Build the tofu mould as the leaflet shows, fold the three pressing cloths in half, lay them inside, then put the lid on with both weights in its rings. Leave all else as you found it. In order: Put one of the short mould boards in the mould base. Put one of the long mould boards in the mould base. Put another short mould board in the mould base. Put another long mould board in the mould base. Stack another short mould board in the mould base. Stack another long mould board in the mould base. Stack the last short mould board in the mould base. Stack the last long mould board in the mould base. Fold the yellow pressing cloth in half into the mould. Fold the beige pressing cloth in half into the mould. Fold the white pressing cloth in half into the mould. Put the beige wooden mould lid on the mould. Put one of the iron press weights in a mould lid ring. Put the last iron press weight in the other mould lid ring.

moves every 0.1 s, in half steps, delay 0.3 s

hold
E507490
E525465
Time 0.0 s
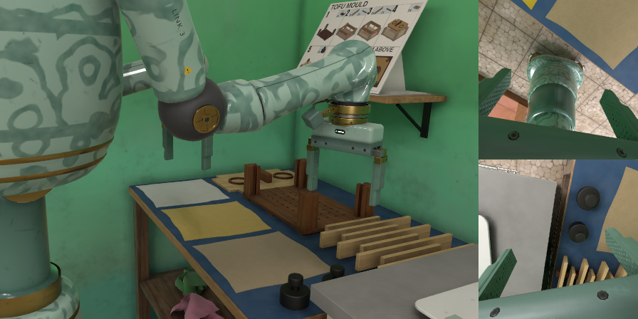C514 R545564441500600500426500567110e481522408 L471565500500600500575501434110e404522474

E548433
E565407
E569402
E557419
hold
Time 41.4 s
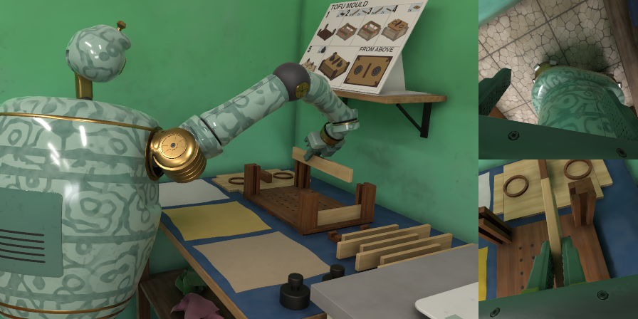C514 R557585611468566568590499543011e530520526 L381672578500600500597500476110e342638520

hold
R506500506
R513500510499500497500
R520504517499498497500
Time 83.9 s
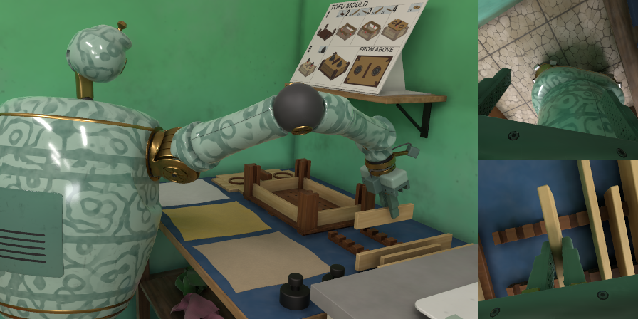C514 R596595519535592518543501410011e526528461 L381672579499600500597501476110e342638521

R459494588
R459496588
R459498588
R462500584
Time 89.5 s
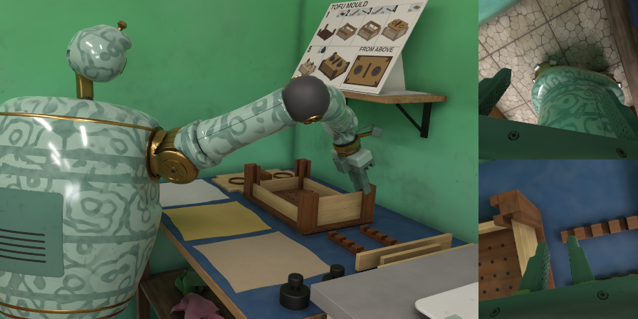C514 R589591543546586523544501410023e529525470 L381672578500600500597500476110e342638521

R556510426509500482500
R556514429510502480500
R555516428511500478500
R556516429510500480500
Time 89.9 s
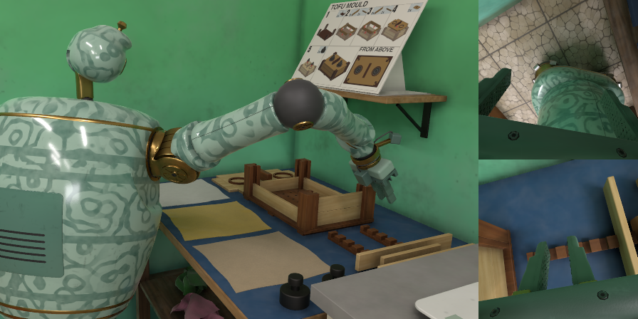C514 R601592528556578528544500410023e525527461 L381672579500600500597500476110e342638521

R553518431509500482500
R539526451505500487500
R523532474
R510522492
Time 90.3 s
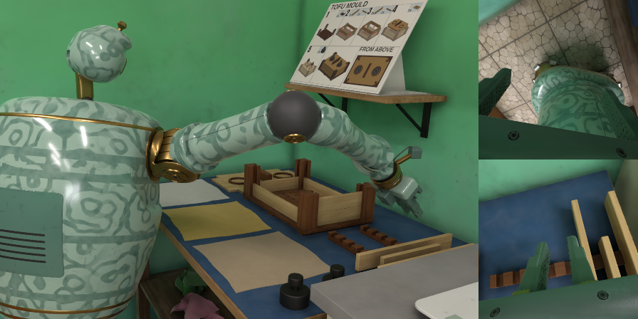C514 R611595515566568532543500410023e523531455 L381672578500600500597500476110e342638521

R501508498
hold
hold
R501508498
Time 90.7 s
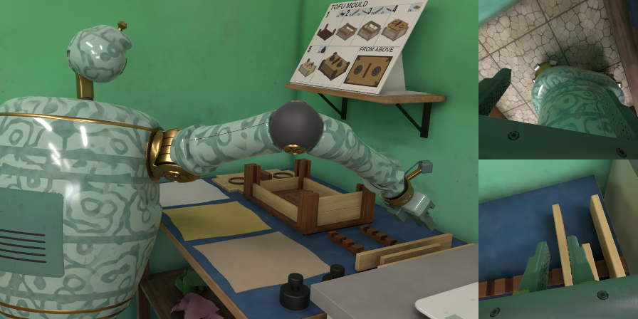C514 R616601510568565533544500410023e524536454 L381672579499600500597501476110e342638521

R503518499
R503528499500502500500
R503536499
R500540500
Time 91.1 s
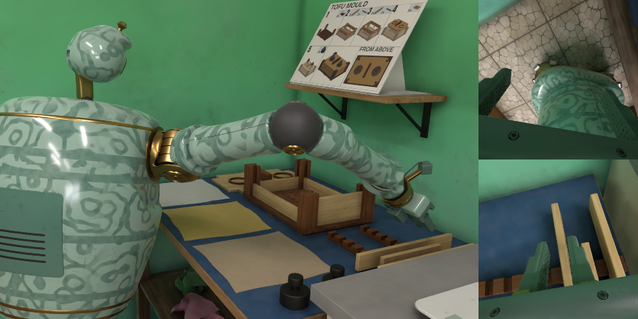C514 R616602509568565533544500410023e524536454 L381672579500600500597500476110e342638521

R500540500
R498534499
R498524499
R498512499
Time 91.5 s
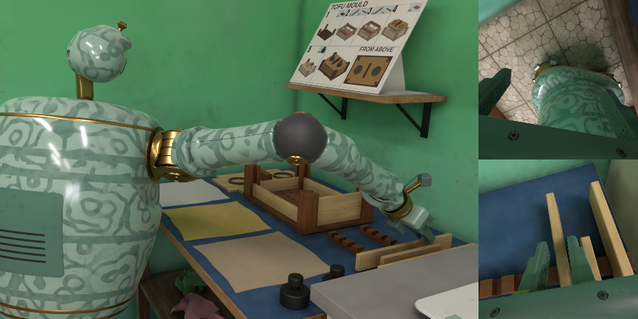C514 R616610509569565532543500410023e526542454 L381672579500600500597501476110e342638521

hold
R500500500
R500498500500500500477
hold
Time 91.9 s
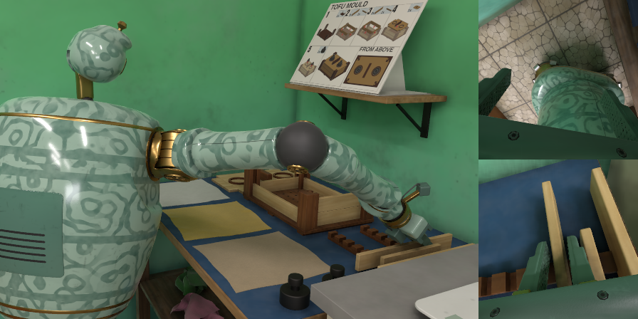C514 R616614509569565532543500410023e527544453 L381672579500600500597501476110e342638521

hold
hold
hold
hold
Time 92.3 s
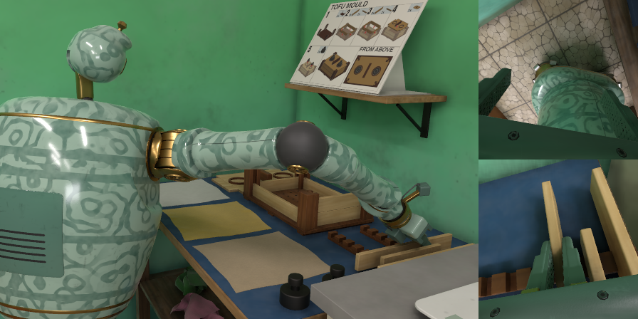C514 R616614509569565532543500410011e527545454 L381672579499600500597501476110e342638521

R500480500
R500458500
R495432504
R490416513499498502500
R481410528499494502500
R474414540500492500500
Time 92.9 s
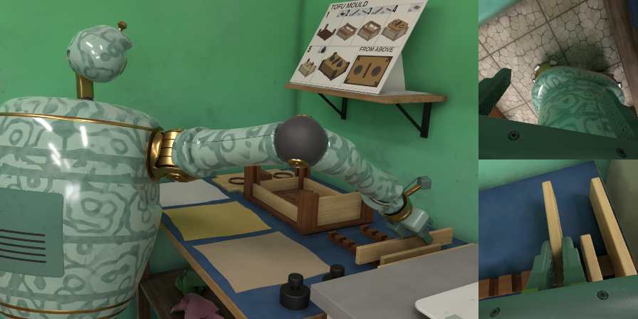C514 R616608509569565532543500409011e526542454 L381672579499600500597501476110e342638521

R467432552501484498500
R463452562500476500500
R458470570502470501500
R455480576502466501500
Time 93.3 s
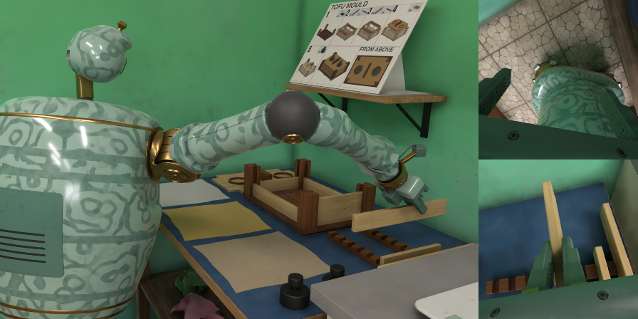C514 R612590516567566535546500411011e522531455 L381672579499600500597501476110e342638521

R454486577502462501500
R456492581500462500500
R458496582500462500500
R459498580500462500500
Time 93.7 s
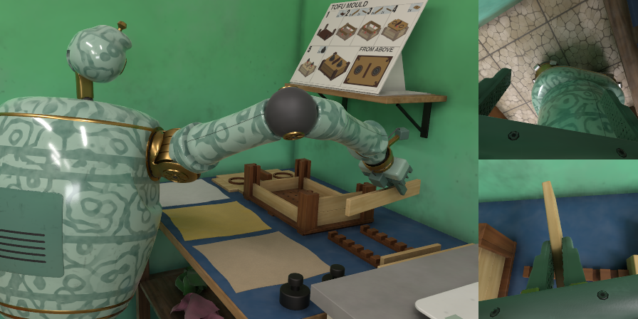C514 R602584533556566551567500426011e522530455 L381672579499600500597501476110e342638521

R460498579502462501500
R460500579502464501500
R459498580502464501500
R457498579500462500500
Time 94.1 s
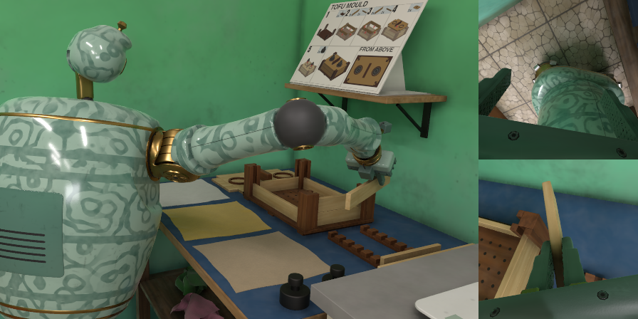C514 R593584549540566564585499447011e528537458 L381672579500600500597501476110e342638521

R458498578500462500500
R458500578500464500500
R458500578502464501500
R458500578502462501500
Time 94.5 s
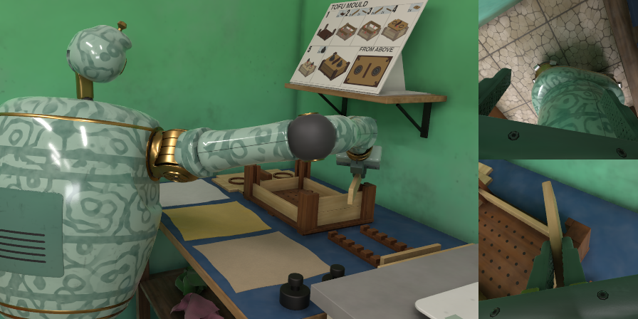C514 R586584564525566571595500468011e533542463 L381672579499600500597501476110e342638521

R458498575500462500500
R458498575501464498500
R458498575501464498500
R458498575500464500500
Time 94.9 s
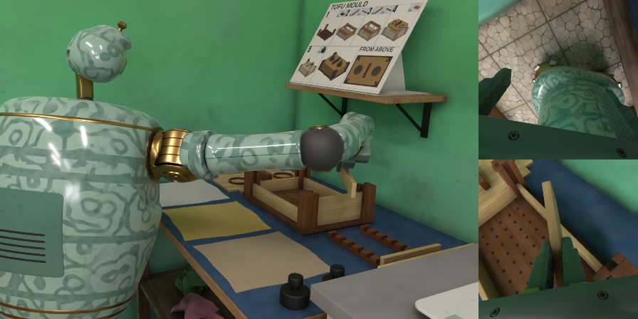C514 R577584582502566575600500497011e541552477 L381672579499600500597501476110e342638521

R459498576500464500500
R464498576503464499500e507546602
R481500582503466499500e498532620
R503502585501472498500
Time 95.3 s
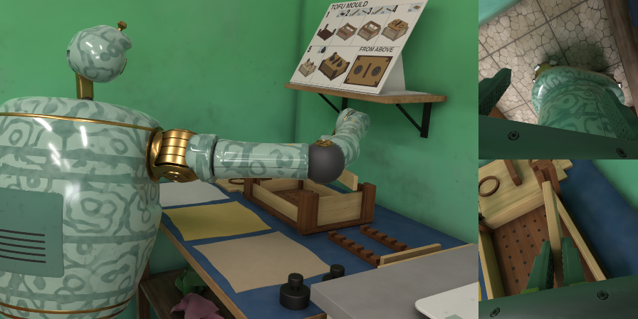C514 R569584596485566574598500520011e545560489 L381672579499600500597501476110e342638521

R519506570498482499500
R527506544
R522500518
hold
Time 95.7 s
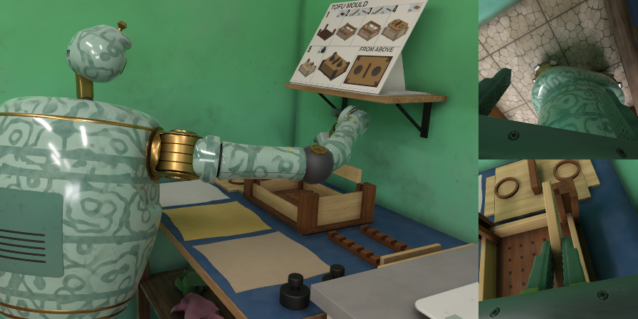C514 R567585613468565569591500542011e544567514 L381672579499600500597501476110e342638521

R504500498
hold
hold
hold
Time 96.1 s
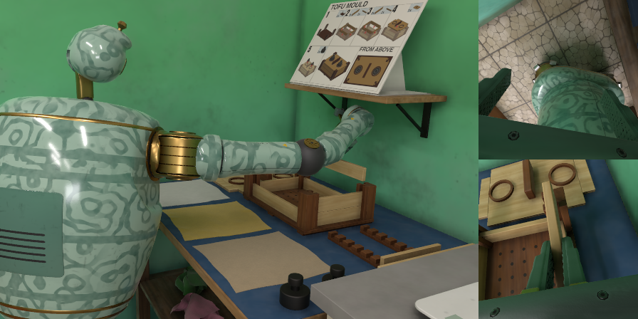C514 R570586617468566568590500543011e542566526 L381672579499600500597501476110e342638521

hold
hold
R499498497
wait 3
R502498501501500498500
hold
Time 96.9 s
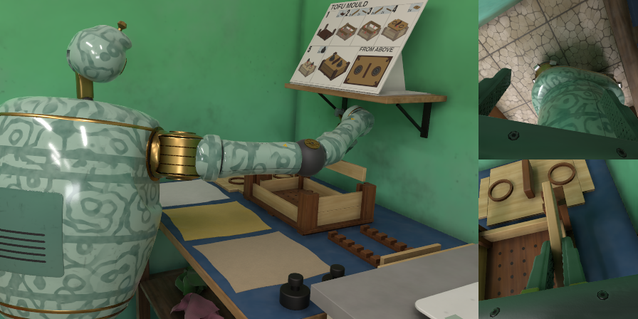C514 R570586616468566568590500543011e542566525 L381672579499600500597501476110e342638521

R502500501
R500502500
R498506499
R498508499
R499508497
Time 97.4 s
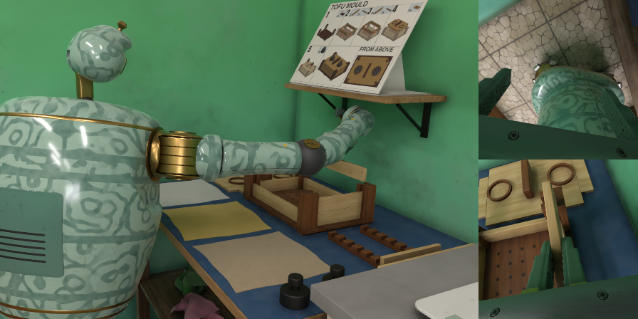C514 R570586617468566569590499543011e542566526 L381672579499600500597501476110e342638521

R501506498
R500508500
R500510500
hold
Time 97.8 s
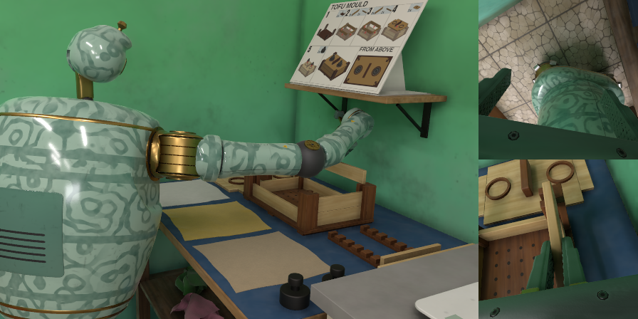C514 R570588617469566568591499542011e542567525 L381672579499600500597501476110e342638521

hold
hold
R498502499
R498508499
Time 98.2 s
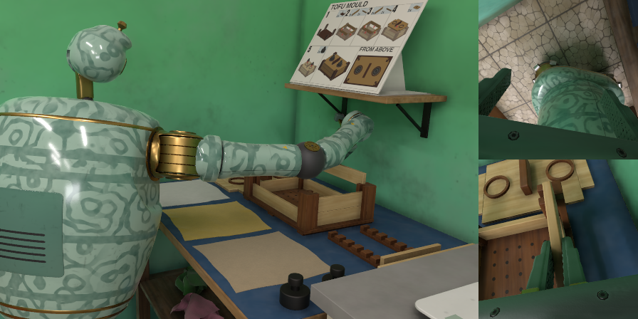C514 R570590617468566568590499543011e542568525 L381672579499600500597501476110e342638521

R498514499502500501500
R498518499
R498524499
R500528500
R498532499
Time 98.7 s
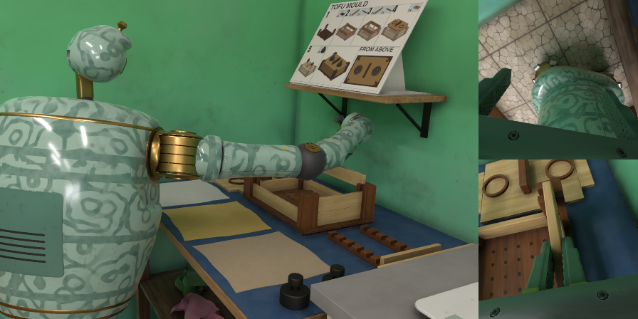C514 R570592617468565569591499543011e542569524 L381672579499600500597501476110e342638521

R498530499
R498522499
R500514500
R500510500
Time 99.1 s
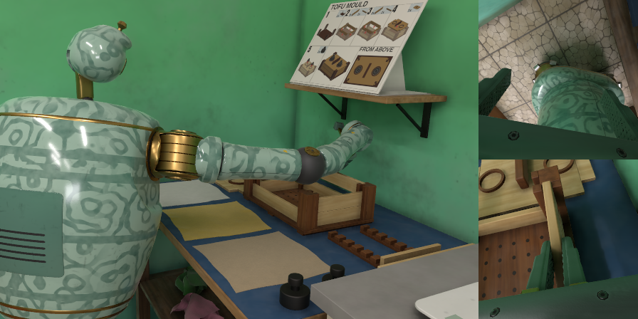C514 R570597617468565569591499543011e542571524 L381672579499600500597501476110e342638521

R500508500
hold
hold
hold
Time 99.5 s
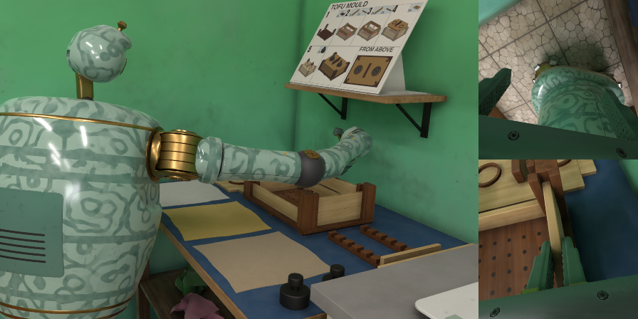C514 R570601617468565569590499543011e541573524 L381672579499600500597501476110e342638521

hold
hold
R497496501
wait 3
R499498502501500498511
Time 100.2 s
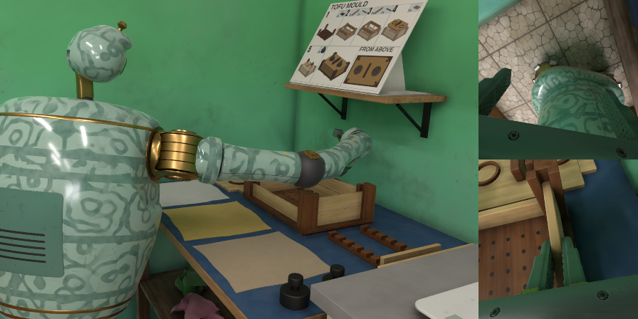C514 R570602617468565569591499542011e541573524 L381672579499600500597501476110e342638521

hold
hold
hold
hold
hold
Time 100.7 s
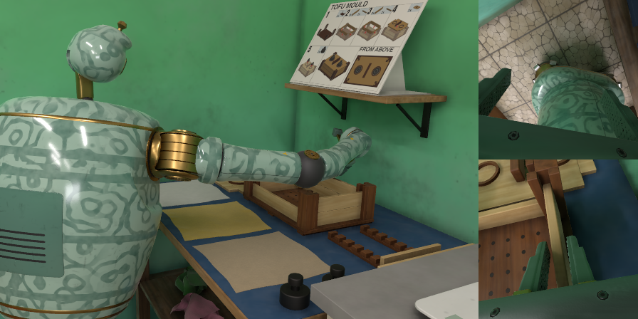C514 R570602617469566569591498542022e541573524 L381672579500600500597500476110e342638521

hold
hold
R499500497
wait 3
R501478498
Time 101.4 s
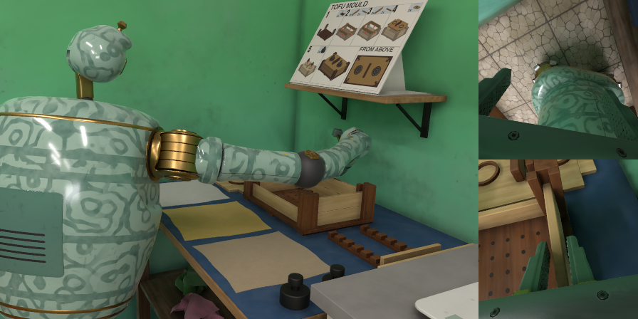C514 R570602617469565569591498542022e542573523 L381672579499600500597501476110e342638521

R500456496500502500500
R498440485499506502500
R493438473499512502500
R486454450499522502500
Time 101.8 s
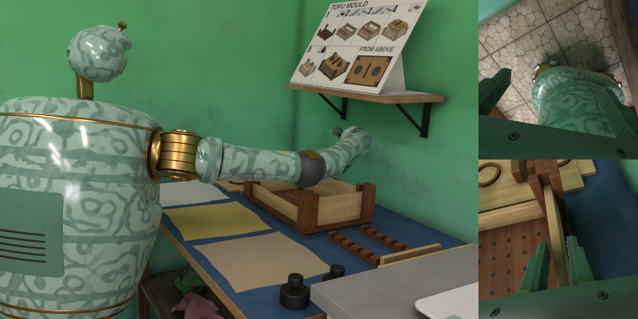C514 R571599617469565569591498542022e542573523 L381672579499600500597501476110e342638521

R478476431497532501500
R479486422496536502500
R485490424495536504500
R502496427493536503500
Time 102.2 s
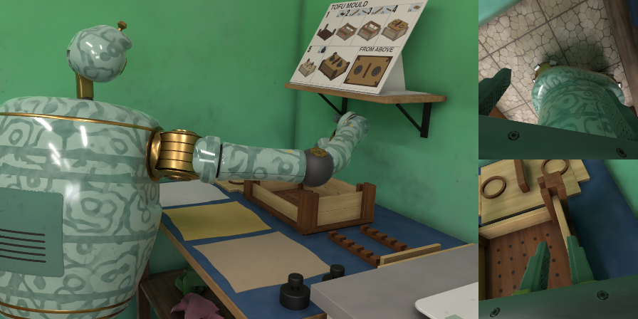C514 R568589607480566572596499528022e545568506 L381672579499600500597501476110e342638521

R517500429492536502500
R528500430491536504500
R528500430491536504500
R529500429492534502500
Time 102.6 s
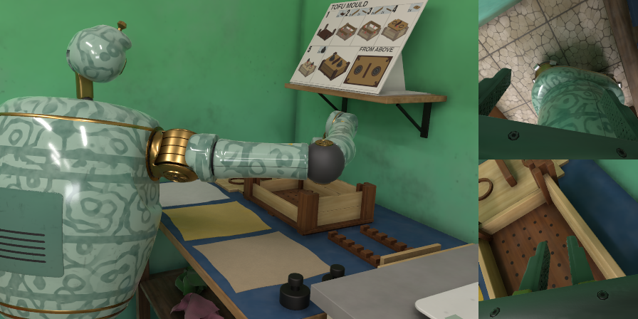C514 R567587594496568573600501505022e545560489 L381672579500600500597500476110e342638521

R529500429492534502500
R529502429492536502500
R529500429491536504500e475466460
R529498429489536503500e477470465
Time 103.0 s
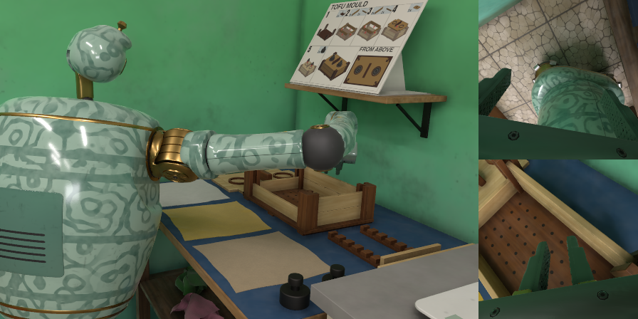C514 R573587580512572568598503480022e541549477 L381672579500600500597500476110e342638521

R526500429490536501500
R526500429490536501500
R527500428492536502500
R528500426491536504500
